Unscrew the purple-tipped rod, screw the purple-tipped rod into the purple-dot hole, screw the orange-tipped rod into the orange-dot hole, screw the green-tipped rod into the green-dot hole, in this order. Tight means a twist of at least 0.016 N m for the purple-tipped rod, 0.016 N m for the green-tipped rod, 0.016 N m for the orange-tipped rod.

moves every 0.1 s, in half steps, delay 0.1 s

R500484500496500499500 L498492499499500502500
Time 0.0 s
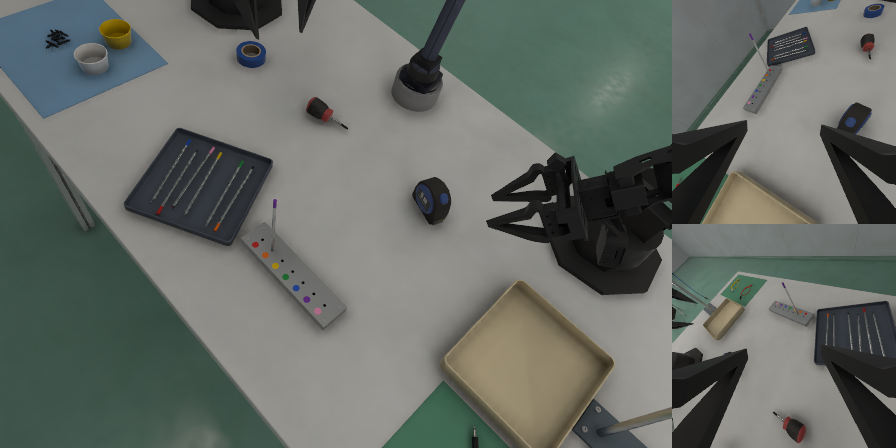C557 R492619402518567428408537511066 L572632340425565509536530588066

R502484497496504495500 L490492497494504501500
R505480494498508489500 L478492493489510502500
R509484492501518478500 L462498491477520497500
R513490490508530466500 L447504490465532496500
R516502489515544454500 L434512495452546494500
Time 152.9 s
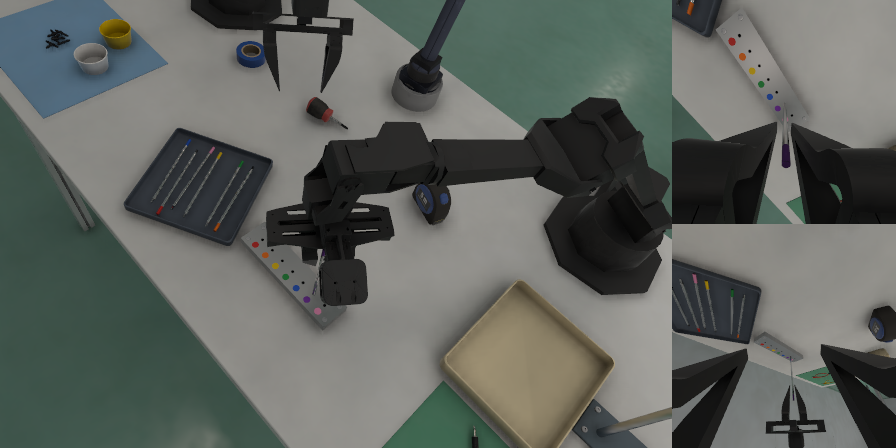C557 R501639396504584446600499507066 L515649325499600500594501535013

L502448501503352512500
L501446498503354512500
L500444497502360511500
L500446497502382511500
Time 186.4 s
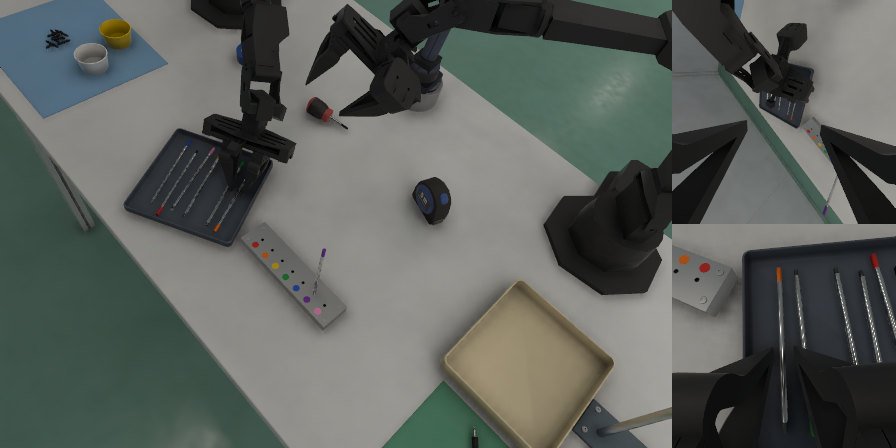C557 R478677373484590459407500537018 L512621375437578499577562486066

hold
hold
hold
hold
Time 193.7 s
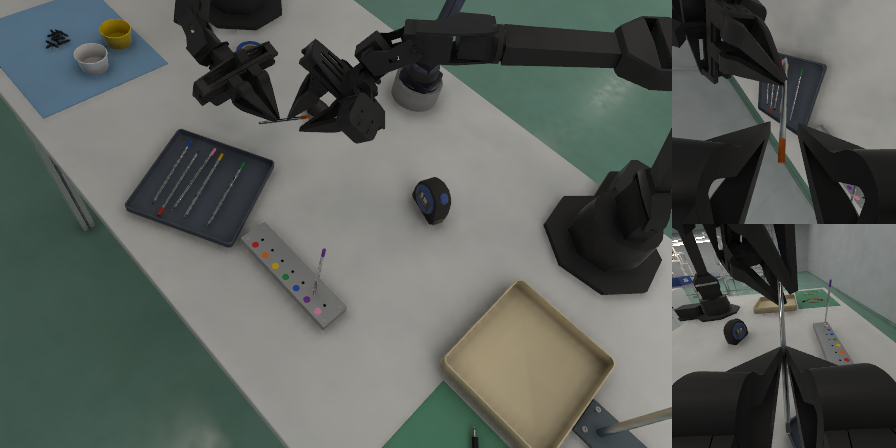C557 R494642383570526434431507428004 L502634375434575497575565488024

hold
hold
L495482504501502506476
L497482508
hold
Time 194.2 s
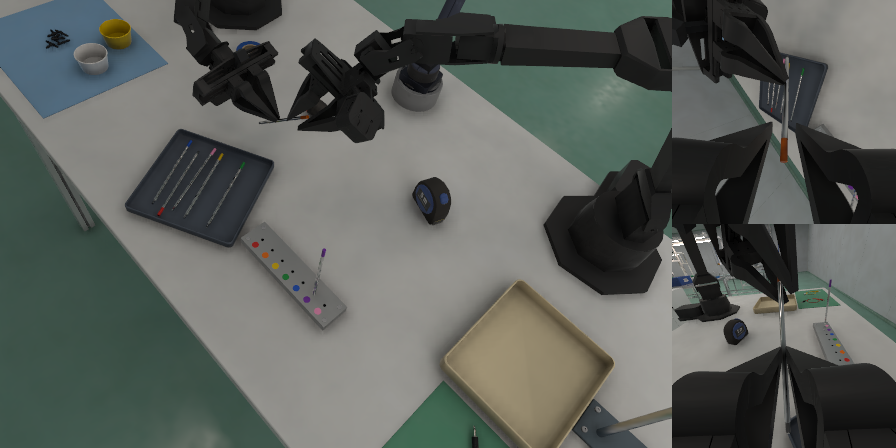C557 R494642383570527434431507428004 L502634375434575497575566488016

hold
L498484506
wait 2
R502464501491502498516
hold
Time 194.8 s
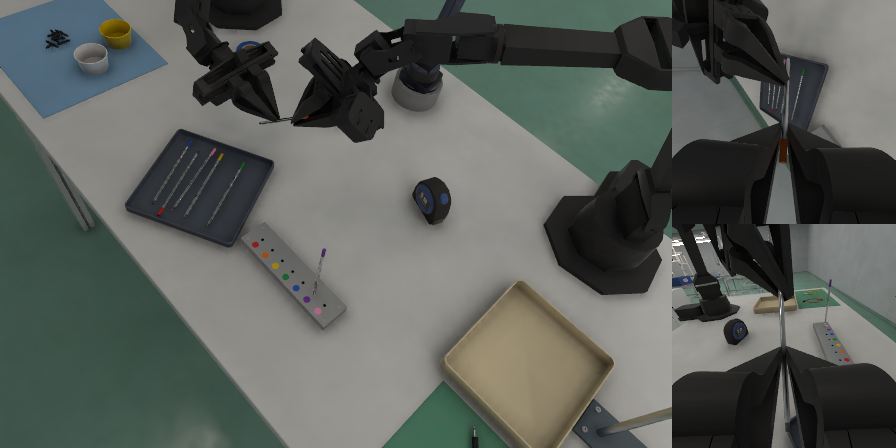C557 R494642383570527434431507428004 L502634375434575497574566488003

hold
hold
hold
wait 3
R494462511492498501540 L508466499
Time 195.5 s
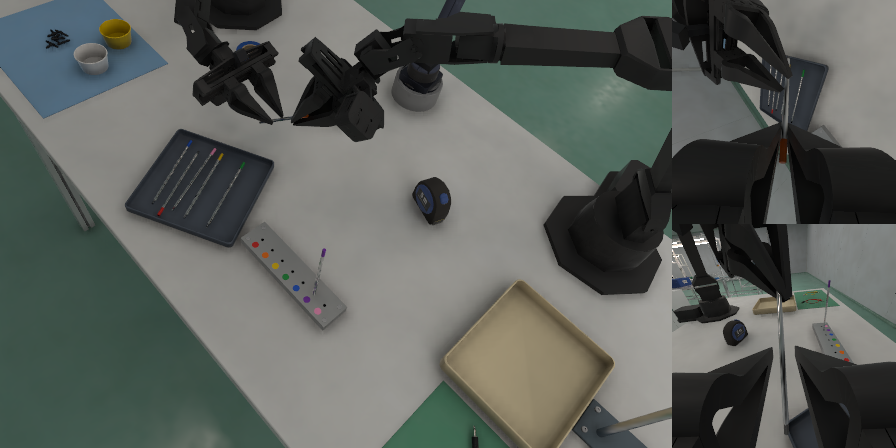C557 R494642383570526434430507429020 L502634375433575497574566488003

R487456518490496503540 L516452495497504508500
R480448523487490510540 L517442480488510506500
R479440524483482520533 L515436464475518503500
R485444526478468536500 L505458441459530494500
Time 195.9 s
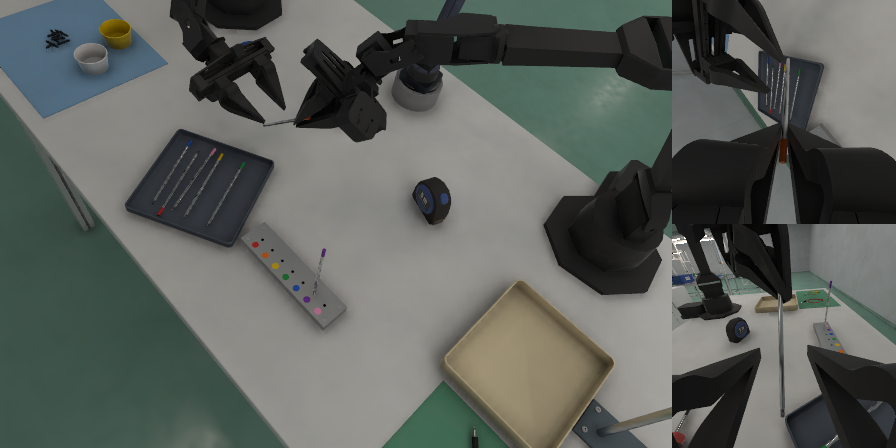C557 R492641386572528436433504426051 L503634374435576496575563480003

R493452525474456548500 L494486425445542483500
R504472521471444561500 L485502411435554476500
R511490518471436571500 L480520400431562468500
R515494514468430576500 L479520396433564466500
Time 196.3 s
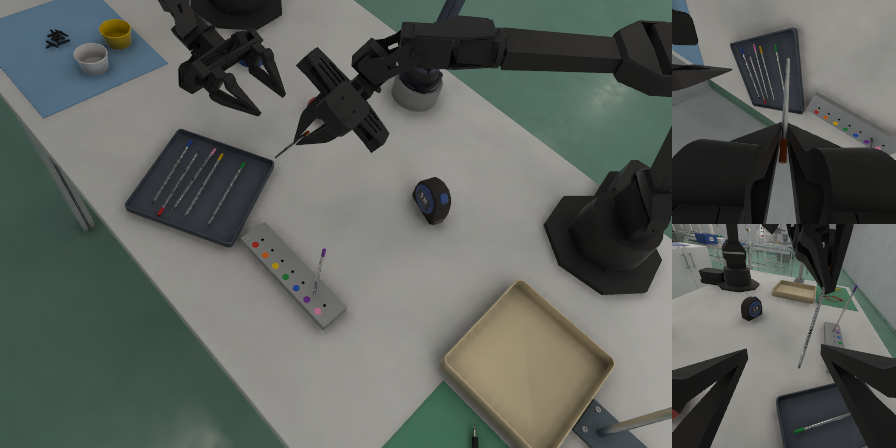C557 R492640390577544453457480412066 L502635362443581488570541442003

R516492512465428579500 L476512396440562467500
R514478511460428580500 L473506407451552473500
R512462511452430579500 L472502418463540479500
R511458508450430580500 L472496438477526487500
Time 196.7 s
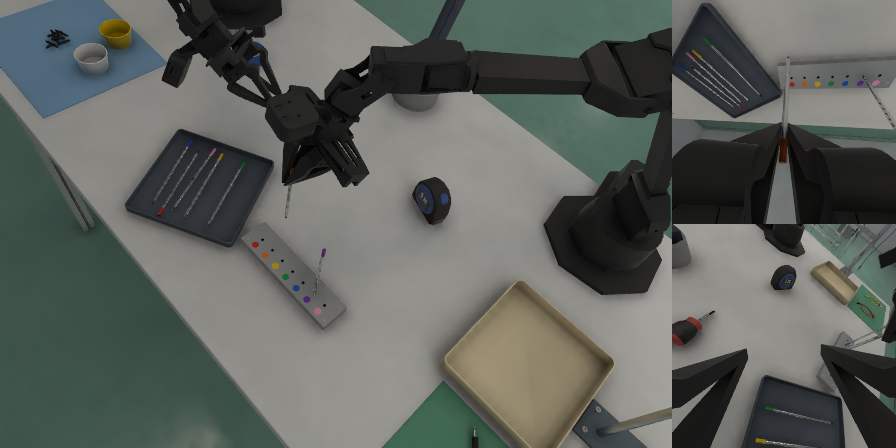C557 R494640392569565470500458409066 L500639349452585480554511416003

R512454507446432577500 L475490456488514496500
R515450506445432576500 L481484473494506501500
R516450505445432576500 L486480485
R515458506445432576500
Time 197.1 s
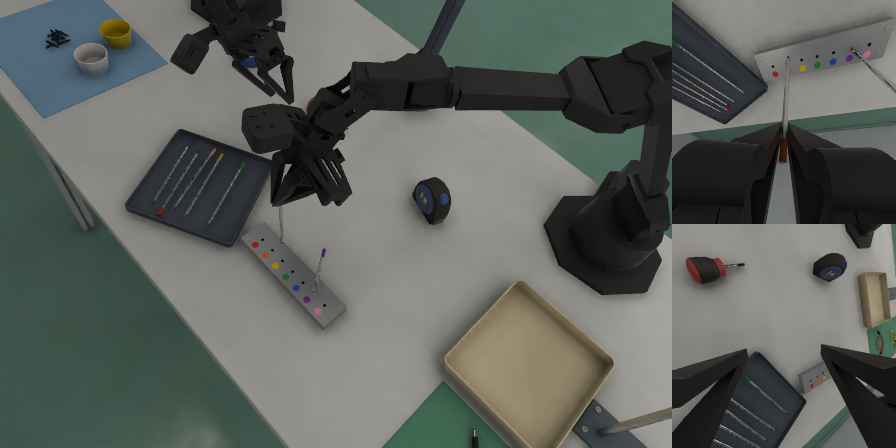C557 R496641394545586476557451434066 L496640342455586478546502411003

R513464510446434575500 L494478498
R514466508444434573500
R514466511446436572500
R517464508449440567500
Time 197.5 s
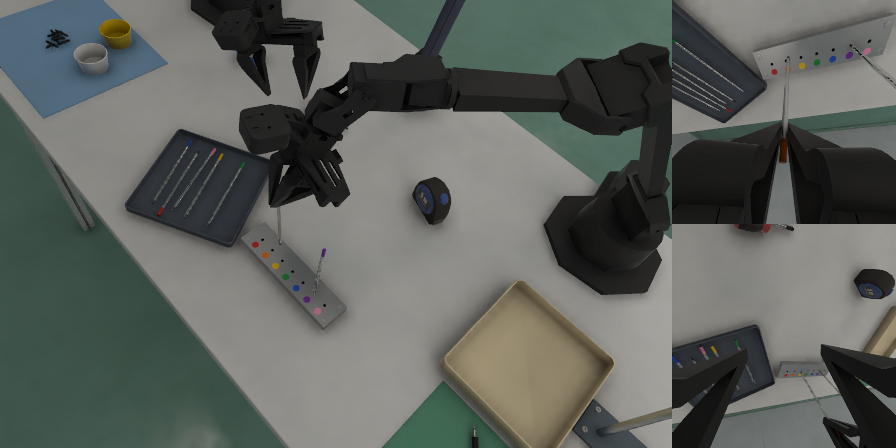C557 R497641395523592467588466466066 L496640342455586478546502411003

R515462506453446559500
R514462505461456545500
R512464504469468531500
R508466503478480519500
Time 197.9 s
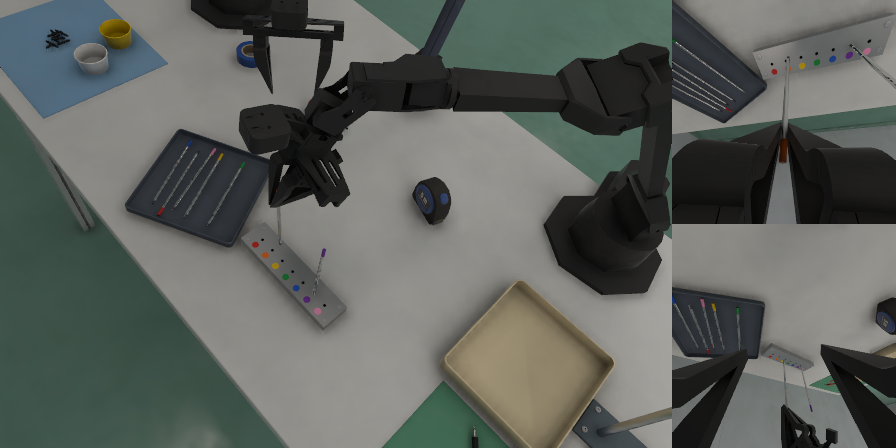C557 R499641396504588452600494499066 L496640342455586478546502411003

R506468502
R503472500
R501474496493498500500
hold
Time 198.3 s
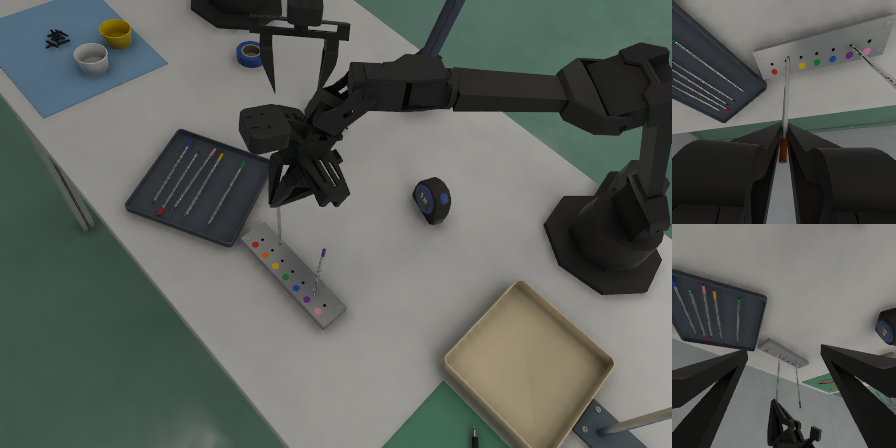C557 R500641396502586450600499504066 L496640342455586478546502411003

R500476497494500498500
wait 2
L499466502497502510500
L498456503496502515500
L496458505496502519500
L495454506493502522500
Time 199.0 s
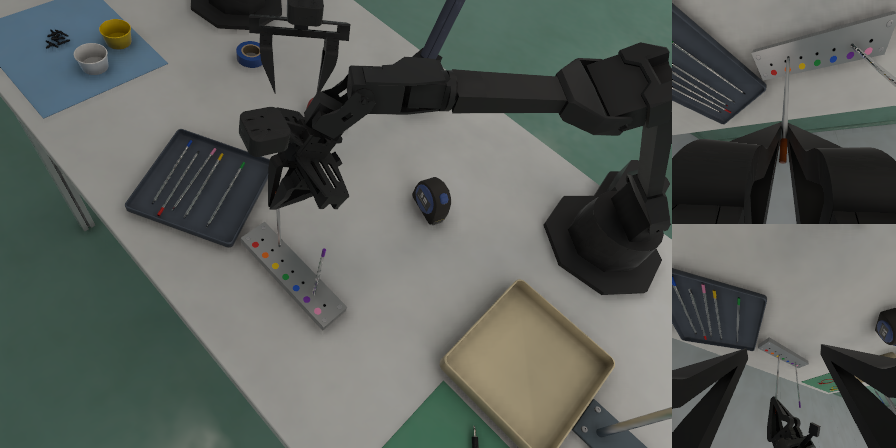C557 R500641396502586450600499504066 L496642342454586477546501411003

L495448506495500524500
L495446506494500521500
hold
hold
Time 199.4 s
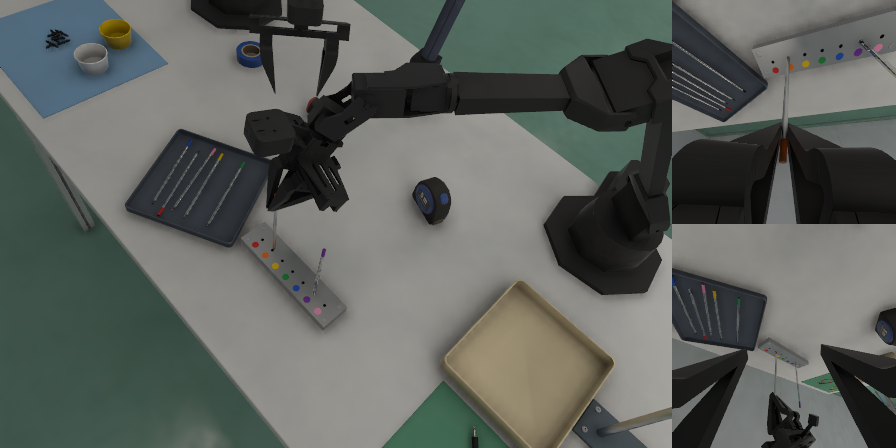C557 R500641396502586450600499504066 L495644343450583475546502411003

L499442502
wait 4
L500464497498500509500
L499484494499500504500
L499488492
